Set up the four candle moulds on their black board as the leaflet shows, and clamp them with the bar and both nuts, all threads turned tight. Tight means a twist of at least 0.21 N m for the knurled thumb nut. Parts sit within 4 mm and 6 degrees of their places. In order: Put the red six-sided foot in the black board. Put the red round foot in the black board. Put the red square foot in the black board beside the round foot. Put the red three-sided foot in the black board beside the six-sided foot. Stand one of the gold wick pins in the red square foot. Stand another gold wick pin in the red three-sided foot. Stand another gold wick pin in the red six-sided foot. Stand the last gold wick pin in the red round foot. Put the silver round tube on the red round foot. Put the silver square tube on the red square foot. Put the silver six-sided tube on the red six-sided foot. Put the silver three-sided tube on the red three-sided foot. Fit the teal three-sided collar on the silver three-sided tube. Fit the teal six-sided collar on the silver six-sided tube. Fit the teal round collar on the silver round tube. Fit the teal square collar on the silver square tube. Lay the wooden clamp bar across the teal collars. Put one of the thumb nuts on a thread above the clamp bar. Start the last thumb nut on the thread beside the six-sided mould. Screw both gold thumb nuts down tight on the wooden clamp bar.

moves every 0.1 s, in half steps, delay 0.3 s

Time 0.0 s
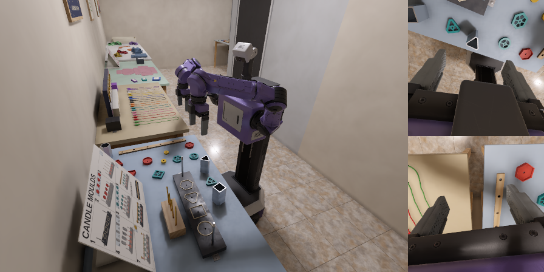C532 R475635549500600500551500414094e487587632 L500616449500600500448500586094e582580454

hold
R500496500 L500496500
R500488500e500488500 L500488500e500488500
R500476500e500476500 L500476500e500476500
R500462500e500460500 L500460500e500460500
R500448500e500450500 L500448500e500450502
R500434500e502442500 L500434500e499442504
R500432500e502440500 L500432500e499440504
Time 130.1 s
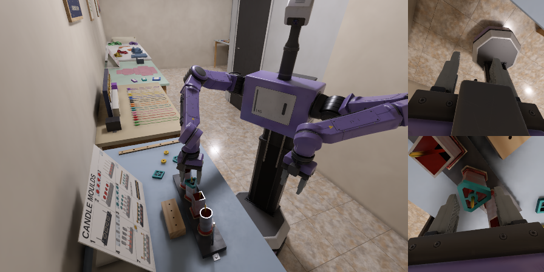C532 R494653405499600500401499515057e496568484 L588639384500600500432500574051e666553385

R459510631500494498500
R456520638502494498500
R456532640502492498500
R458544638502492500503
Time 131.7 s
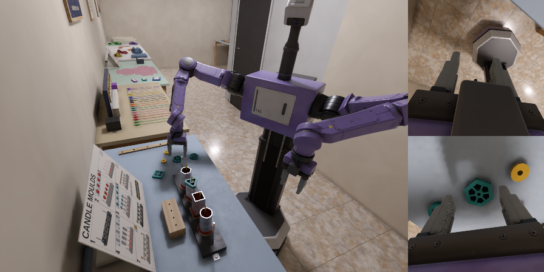C532 R472674476500600500400500504072e482571544 L588639385500600500432500574051e666553385

hold
hold
R500516498
R498530498
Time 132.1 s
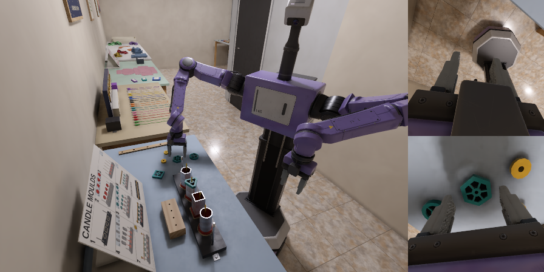C532 R472675477500600500400500503072e482570543 L588639385500600500432500574051e666553385

R498540498
R500538500498500500500
R500526500
hold
hold
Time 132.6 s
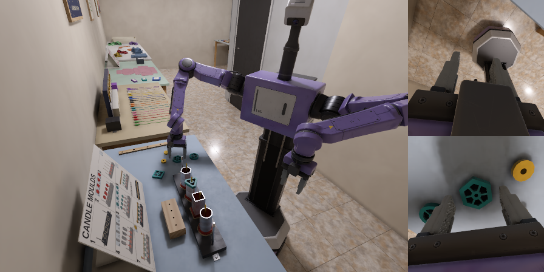C532 R471679477500600500400500503072e482571541 L588639385500600500432500574051e666553385

R500502500
hold
R500500500500500500474
hold
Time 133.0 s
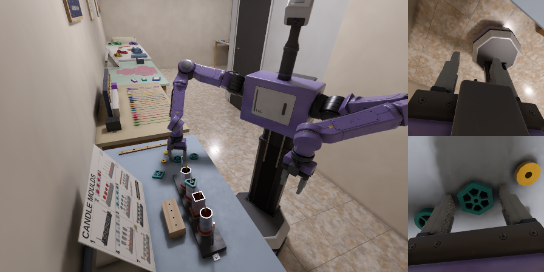C532 R471682477500600499400500503072e481573540 L588639385500600500432500574051e666553385

hold
hold
hold
R500500500500500500494
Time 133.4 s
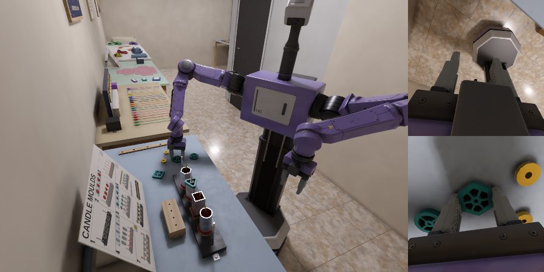C532 R471682476500600499400500503050e481573540 L588639385500600500432500574051e666553385

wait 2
R500482500
R502460498
R505432485500502500500
R512412467
R520402444502504500500
R529398426502504500500
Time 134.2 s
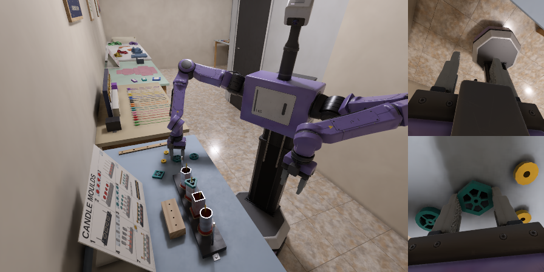C532 R471680476500600499400500503050e482572541 L588639385500600500432500574051e666553385

R533398415502506500500
R535398410500506498500
R536398408500506498500
R538402406500508498500
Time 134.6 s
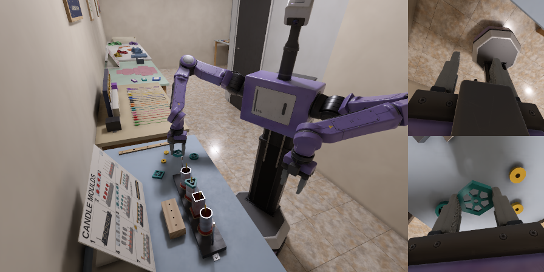C532 R474666470499600500400499505050e483566540 L588639385500600500432500574051e666553385

R541408399500508500500
R542418393500508500500
R543430389500508500500
R543442389
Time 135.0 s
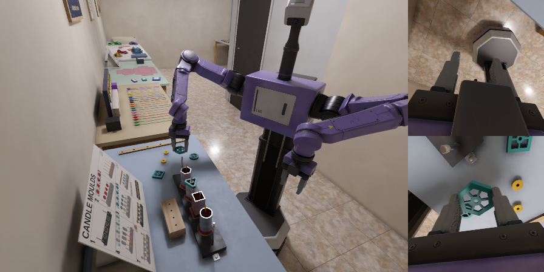C532 R479650455500600500400500509050e485559531 L588639385500600500432500574051e666553385

R538454404498506498500
R530466428
R519480456498504500500
R510490478
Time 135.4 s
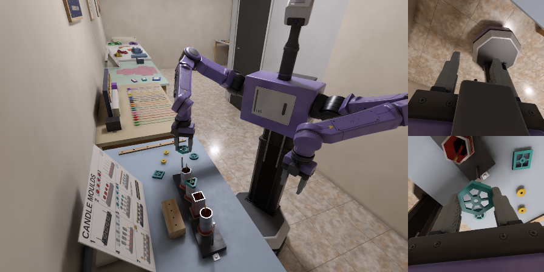C532 R485638439500600501401500513050e488554517 L588639385500600500432500574051e666553385

hold
hold
hold
hold
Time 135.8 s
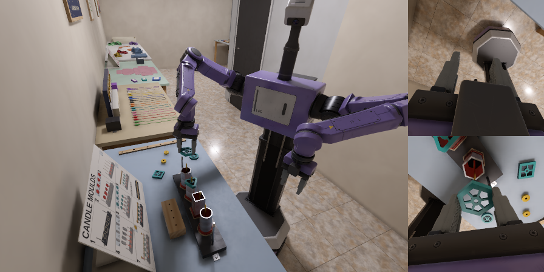C532 R489634429500600500401500515050e490553509 L588639384500600500432500574051e666553385

R490494500
R478488500
R469482497
R469482497
R477486498
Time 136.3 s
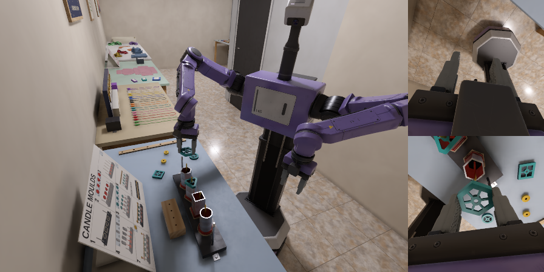C532 R488634429500600500401500515050e490552509 L588639385500600500432500574051e666553385

hold
hold
hold
hold
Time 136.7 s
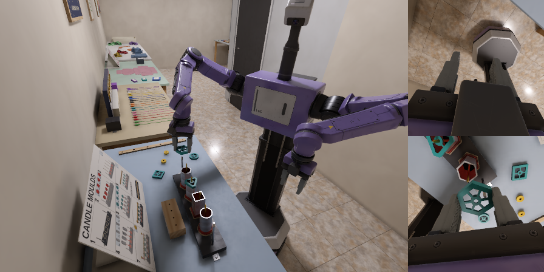C532 R484631428500600500401500515050e490552509 L588639385500600500432500574051e666553385

R496494501
R490488502
R486484502
R486482502
R490488502
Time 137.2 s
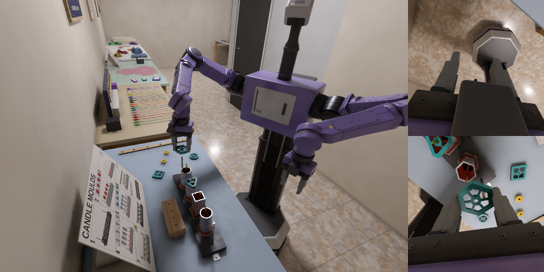C532 R483631428500600500401500515050e490552509 L588639385500600500432500574051e666553385

R494492501
hold
hold
hold
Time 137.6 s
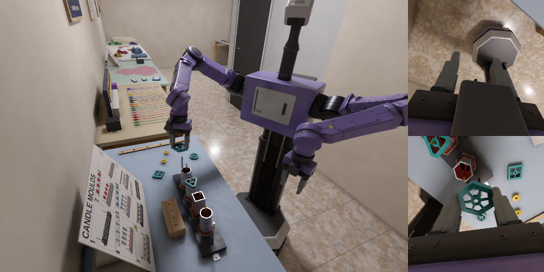C532 R481628429500600500401500515050e490552509 L588639385500600500432500574051e666553385

R508516499
R517536495
R531564490
R540584487
R536586487498498500500
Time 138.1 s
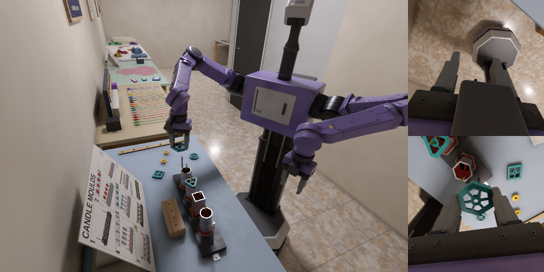C532 R481628429500600500401500515050e490552509 L588639385500600500432500574051e666553385

R527576491
R516558497
R508542499
R503534495
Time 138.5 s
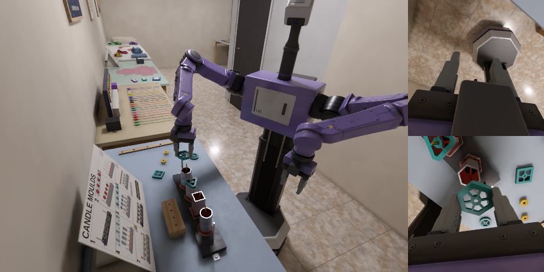C532 R486639427500600500401500515050e489556506 L588639385500600500432500574051e666553385

R501532492
R499532486
R496530480
R497530484
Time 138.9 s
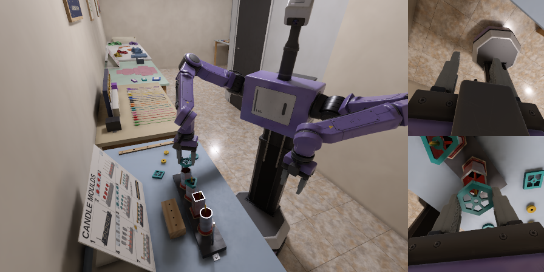C532 R488647426500600499401500514050e488559504 L588639385500600500432500574051e666553385

R498526490
R502524498
R500520500
R500514500
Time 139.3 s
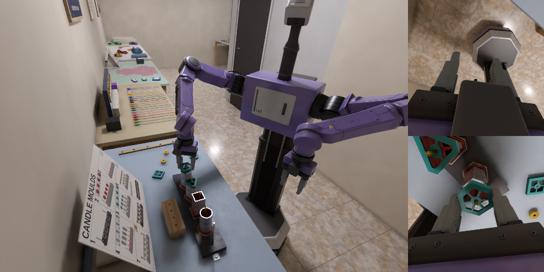C532 R488652424500600499401500515050e488562500 L588639385500600500432500574051e666553385

hold
hold
hold
R500502500500500500510
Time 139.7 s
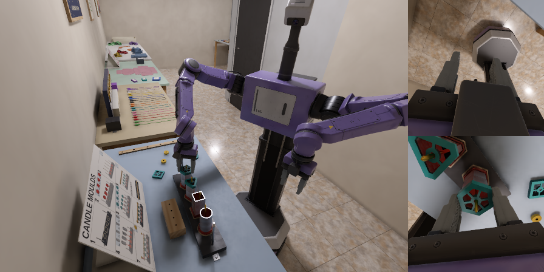C532 R488656423500600499401500514050e488564499 L588639385500600500432500574051e666553385

R500500500
hold
R500496500
R500478502
R501460506
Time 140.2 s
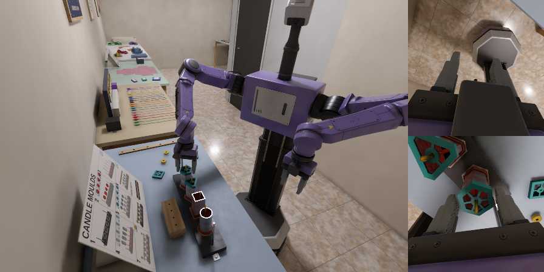C532 R488656423500600499401500514060e488564499 L588639385500600500432500574051e666553385

R502442522
R503436542500496500504
R508444566500494500500e496456570
R509460586500492500500
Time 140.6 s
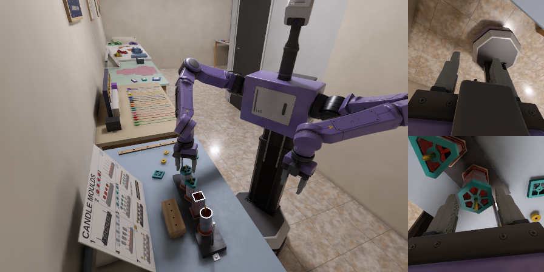C532 R488653424500600499401500515060e488561501 L588639384500600500432500574051e666553385

R511482598502492498500
R510502602502492498504
R511530608502490500500
R512556614502490500500
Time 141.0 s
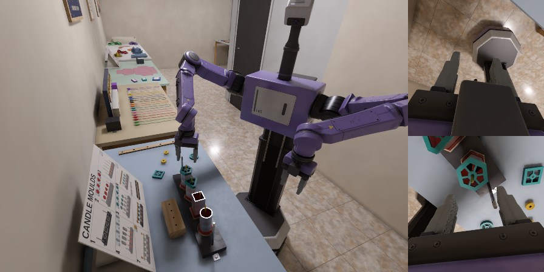C532 R489645432499600499401499512064e488557509 L588639385500600500432500574051e666553385

R513574620502490500500
R515582619502490500503
R515584619502490500500
R515586619500490500500
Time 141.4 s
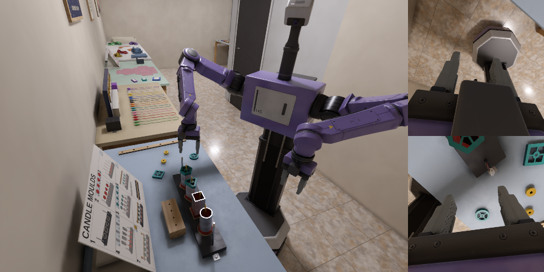C532 R490648448500600499400500507068e486556524 L588639385500600500432500574051e666553385

R515586617500490500500
R514582611500490498500
R512574589502492498500
R509560561502494500503
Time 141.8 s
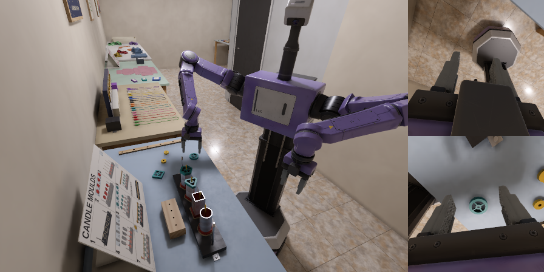C532 R492661467500600500400500502071e484562538 L588639385500600500432500574051e666553385

R506540533
hold
hold
hold
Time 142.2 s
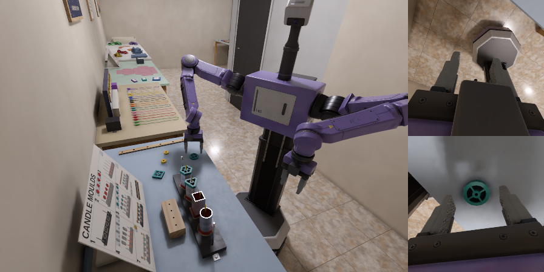C532 R494674483500600500400500497074e485569550 L588639385500600500432500574051e666553385

hold
R500500502
hold
hold
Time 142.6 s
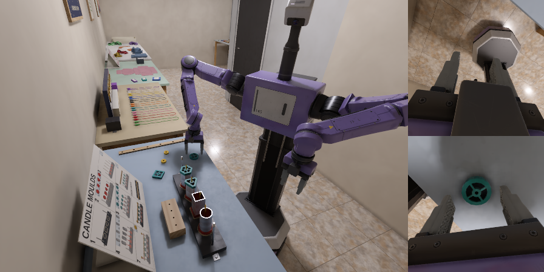C532 R495675484500600500400500497074e485569550 L588639385500600500432500574051e666553385

R500516500
R500530500
R498540500
R498538498
R500526500
